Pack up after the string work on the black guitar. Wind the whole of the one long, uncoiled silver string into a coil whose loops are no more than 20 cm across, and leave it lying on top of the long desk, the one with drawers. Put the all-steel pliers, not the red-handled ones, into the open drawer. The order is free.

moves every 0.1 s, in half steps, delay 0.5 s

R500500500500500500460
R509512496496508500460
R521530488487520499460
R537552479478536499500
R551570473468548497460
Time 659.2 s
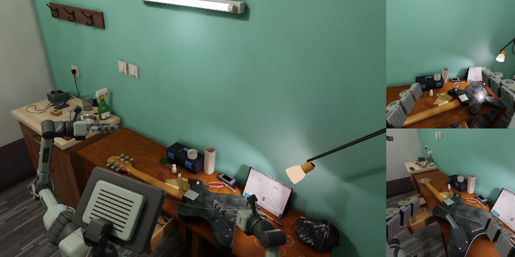C531 R539688429462532587592524531116e558739328 L420649494585521548553463423116e340717468

R561584466462558497460e498460431
R564588463459562496460e503452442
R566590462459564496470e509444465
R567590459457566497500e516450491
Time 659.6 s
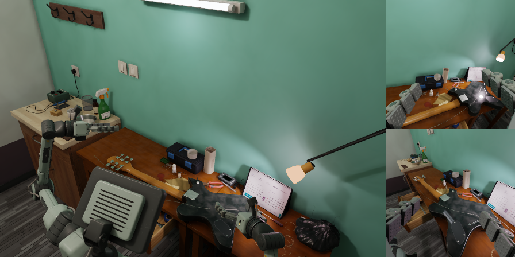C531 R543695427475540588595526515107e558737320 L420649494585521548553463423116e340717468

R564584461459562496500e518472520
R556578464463556497500e516496541
R544562472471544498500
R530544480479530498500
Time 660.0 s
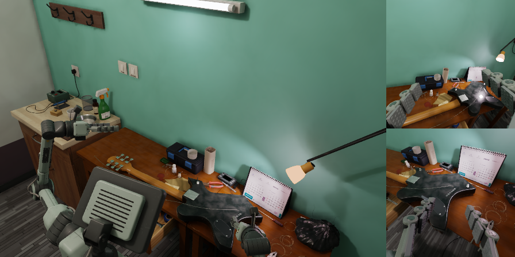C531 R557714419515565575591521464051e558727308 L420649494585521548553464423116e340717468

R517526488488518499500
hold
hold
R501504502498500501500
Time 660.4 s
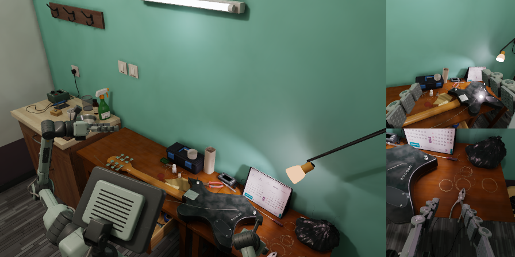C531 R571731411543581541566503425050e561724314 L420650494585521548553463423116e340717468

R512522508
R523544516
R531562521
R535568524502502499500
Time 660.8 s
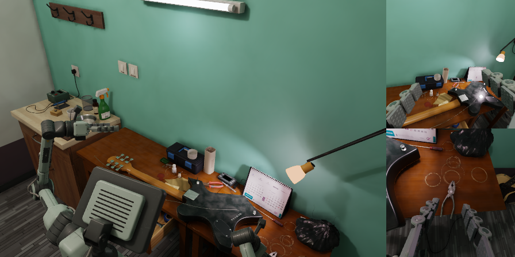C531 R572734410546582536561500421050e562725316 L420649494585521548553463423116e340717468

R531560521
R526546519
R520538515
R516530512
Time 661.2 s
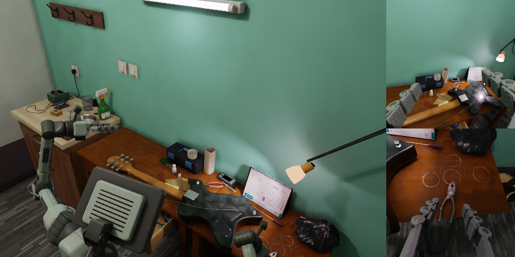C531 R576742413545582535561500421050e561728316 L420649494585521548553463423116e340717468

R510518507
hold
hold
R500498500500500500460
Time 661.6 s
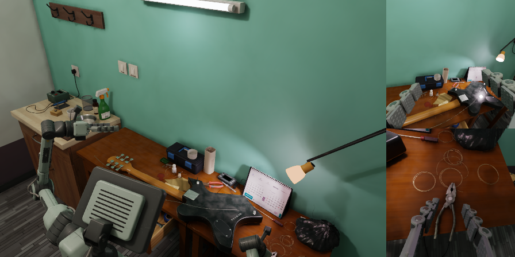C531 R582753417546582535561500420050e559732316 L420649494585521548553463423116e340717468

R500500500500500500460
R500500500500500500460
hold
R500500500500500500460
R500500500500500500465
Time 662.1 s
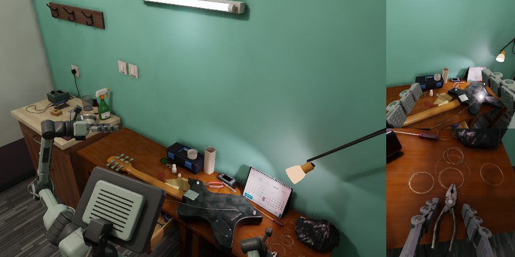C531 R584756418546582535561500420050e559733316 L420649494585521548553463423116e340717468

R500500500
hold
R500496500
R499474498
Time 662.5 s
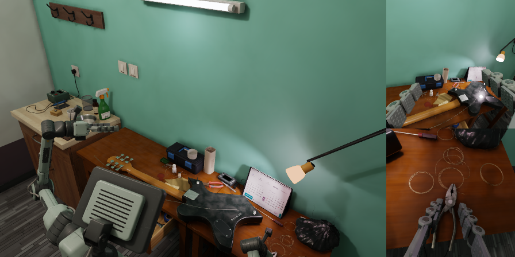C531 R584755418546582535561500421026e559733316 L420649494585521548553463423116e340717468

R497444497
R493416494
R495408494
R498444496
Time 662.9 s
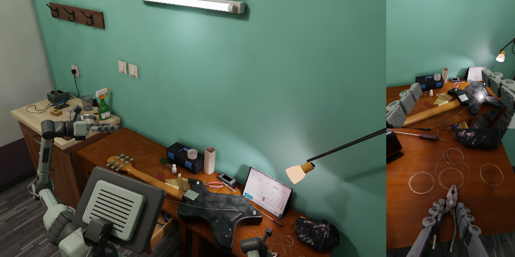C531 R584755418546582535561500421026e559733316 L420649494585521548553463423116e340717468

R500484500
hold
R500500500500500500540
R500500500500500500540
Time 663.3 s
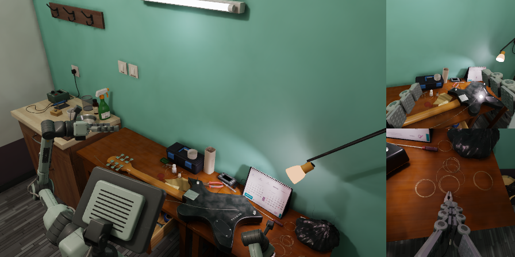C531 R583739417546582535561500421000e562729320 L420649494585521548553463423116e340717468

R500500500500500500540
R500500500500500500540
R500500500500500500540
R500500500500500500540
R500500500500500500540
R500500500500500500540
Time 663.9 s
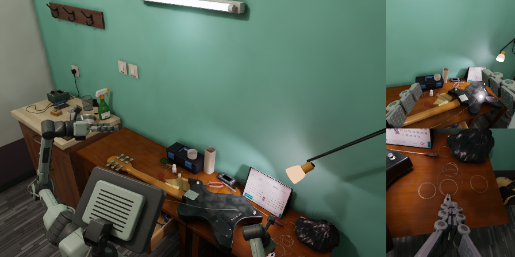C531 R583737417546582535561500421000e562728321 L420649494585521548553463423116e340717468

R500500500500500500540
hold
hold
hold
R500502500
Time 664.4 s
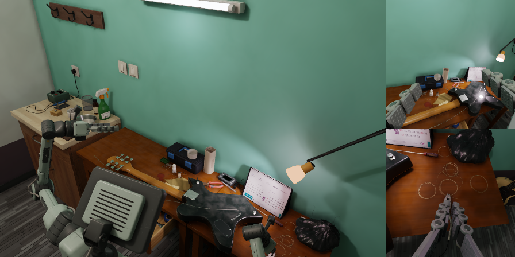C531 R583737417546582535561500421018e562728321 L420649494585521548553463423116e340717468

R497522499492496508500
R495546498486492517500
R496558500483492521500
R497558499483492521500
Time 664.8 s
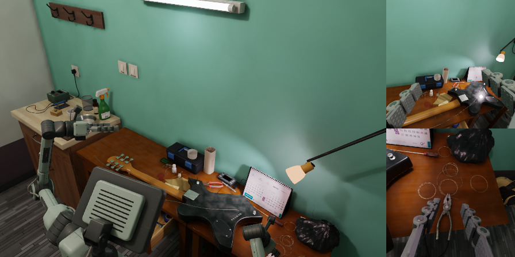C531 R583737417546582535561500421046e562728321 L420649494585521548553463423116e340717468

R501548502487494515500
R504538505494496507500
R507530506
R507526506500500500500
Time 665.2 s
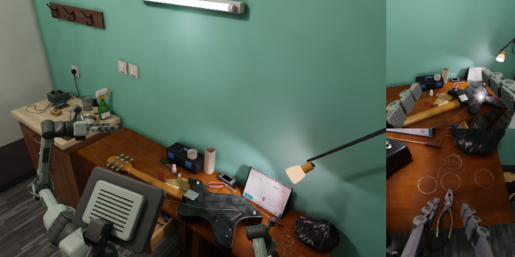C531 R582745417535589529564500423046e562729323 L420649494585521548553463423116e340717468

R504516505
hold
hold
R501504502500500500490
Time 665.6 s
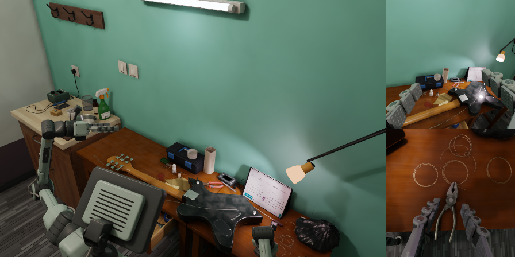C531 R583754417528593525567500426046e561732324 L420649494585521548553463423116e340717468

R501504502500500500490
R500504500500500500490
hold
R500504500500500500460
R502506499501500502463
hold
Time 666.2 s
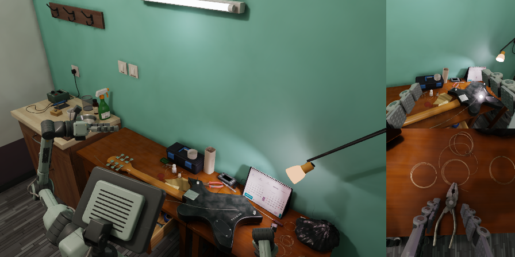C531 R583756418528593525567500425046e561732325 L420649494585521548553463423116e340717468

hold
hold
hold
hold
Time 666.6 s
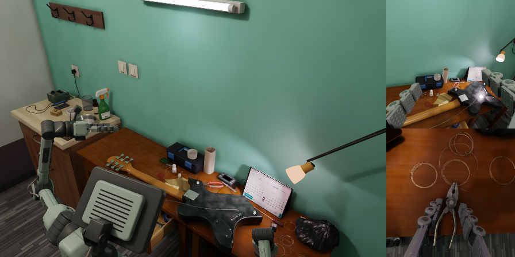C531 R583756418528593525567500425036e561732324 L420649494585521548553463423116e340717468

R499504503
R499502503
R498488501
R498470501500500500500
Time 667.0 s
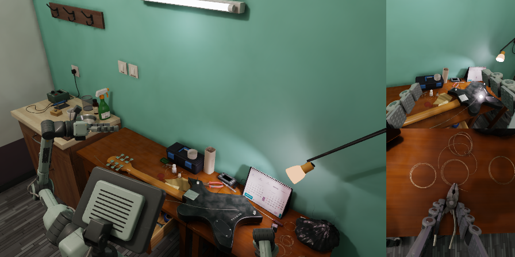C531 R583756418528593525566500425026e561732324 L420649494585521548553463423116e340717468

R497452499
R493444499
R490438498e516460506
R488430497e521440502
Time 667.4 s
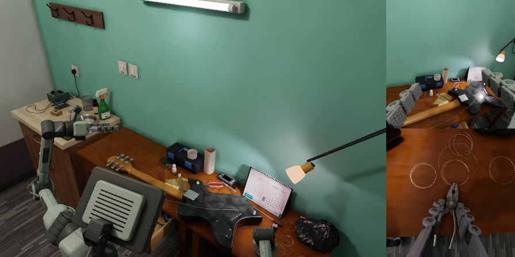C531 R583755418527593525567500425025e561732325 L420650494585521548553464423116e340717468

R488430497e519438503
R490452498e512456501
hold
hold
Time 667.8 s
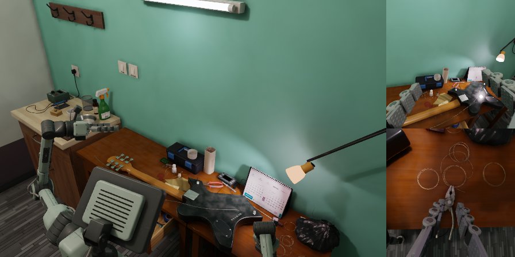C531 R582744418528593525567500425019e563727327 L420649494585521548553464423116e340717468

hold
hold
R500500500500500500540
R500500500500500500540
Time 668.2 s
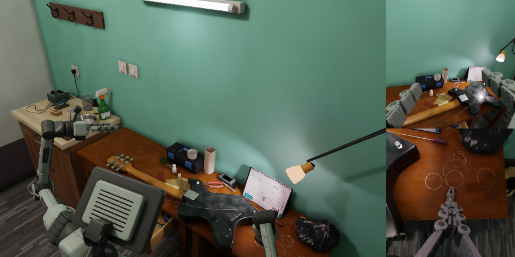C531 R580733417528593525566500425000e566717327 L420649494585521548553463423116e340717468

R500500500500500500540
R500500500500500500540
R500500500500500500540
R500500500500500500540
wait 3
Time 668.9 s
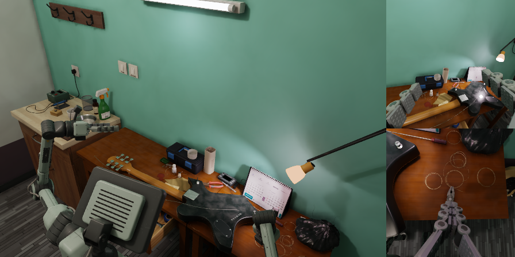C531 R580734417528593525566500425000e566718327 L420649494585521548553463423116e340717468

hold
R501510502495500504500
R506538504487500515500e504492514
R510562507479502522500e504492524
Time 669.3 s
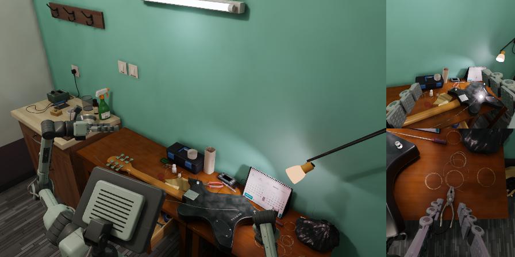C531 R580734417528593525566500425042e566718327 L420649494585521548553463423116e340717468

R511570506477502528500e504494533
R510566507480500524500e502500534
R507552506489500514500
R503540503495500504500
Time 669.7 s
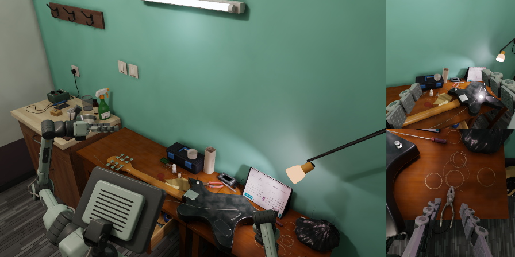C531 R580735418525594522567500425042e566717329 L420649494585521548553463423116e340717468

R503534501498500501500
R501528502
hold
R500502500
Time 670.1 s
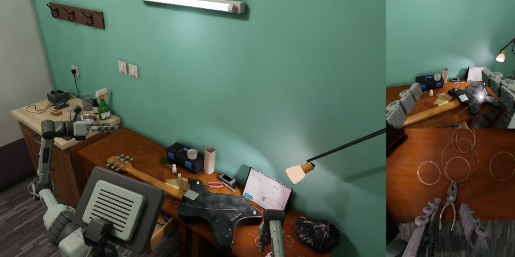C531 R582750419507599507566500425042e567717335 L420649494585521548553463423116e340717468

R500500500502500499460
R500500500500500500460
R500500500500500500460
hold
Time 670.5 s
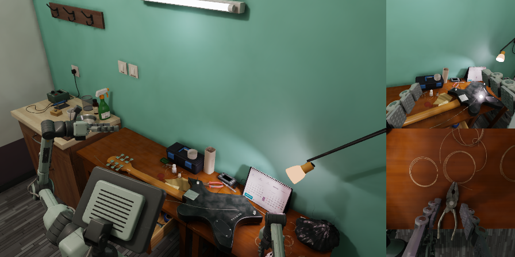C531 R583757420506600505566500425042e566719335 L420649494585521548553463423116e340717468

hold
R500502500500500500467
hold
hold
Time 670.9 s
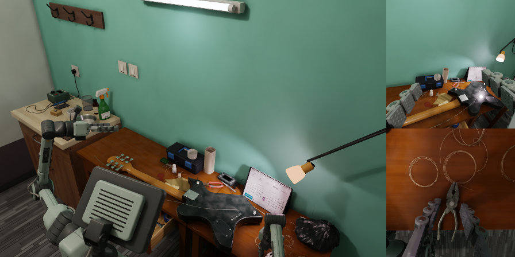C531 R583757419506600505566500425042e566719335 L420649494585521548553463423116e340717468

hold
hold
hold
hold
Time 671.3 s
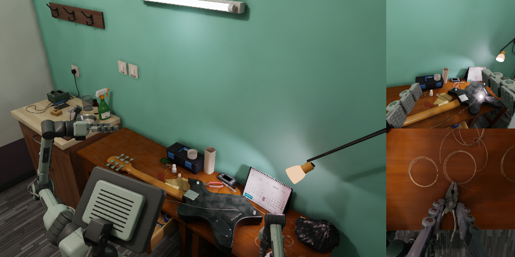C531 R583756420507600506566500425026e566719335 L420649494585521548553463423116e340717468

R500494500
R500486500
R500480500
R500480500
R500480500
R500482500
hold
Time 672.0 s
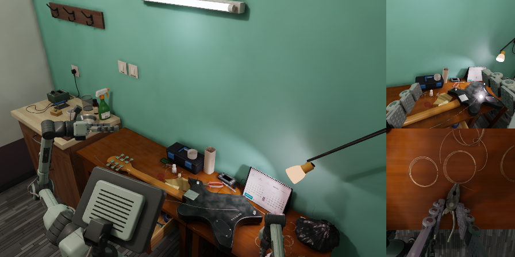C531 R583755419507600506566500425025e567719335 L420649494585521548553463423116e340717468

hold
hold
R496476502500498500500e503484503
R490452502500494500500e507464501
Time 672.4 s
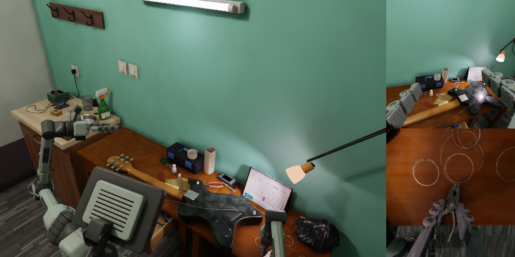C531 R583751419507600506566500425025e567717336 L420649494585521548553463423116e340717468

R485430505500492500500e509450505
R481422506500490500500e508444508
R476426511500488500500e506444513
R468436516501484502500e504446514
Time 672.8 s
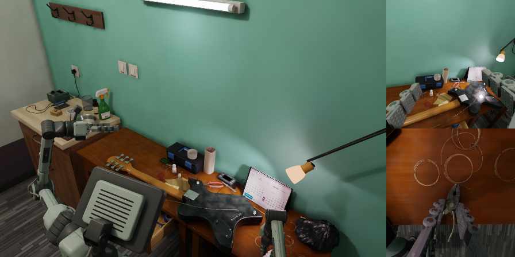C531 R582750420506600506566500425025e567716336 L420649494585521548553464423116e340717468

R451450528501478502500e501442522 Le500500500
R435464540500472500500e499446531
R420480551500466500500e496462550
R409490560500462500500e494470555
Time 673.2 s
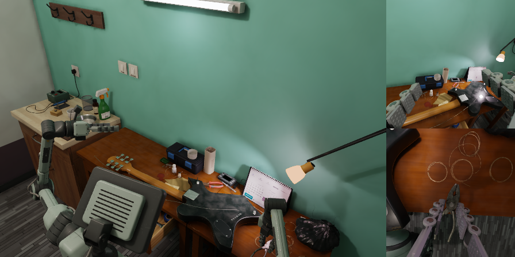C531 R578734421507600506572500430025e569704338 L420649494585521548553463423116e340717468

R405494562500462500500e490472566
R403494563501462502500e487484569
R403496563501460502500e482490574
R403496563501460502500
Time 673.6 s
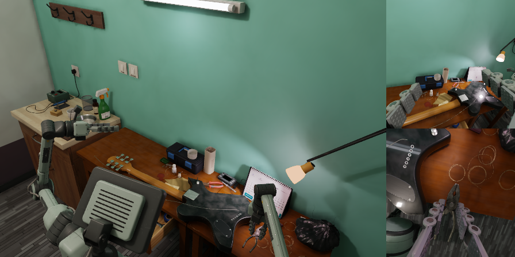C531 R565726429505600507585500447025e569694345 L420649494585521548553463423116e340717468

R403496563501460502500
R402496561503460501500
R401500557502460499500
R400502556500460500500
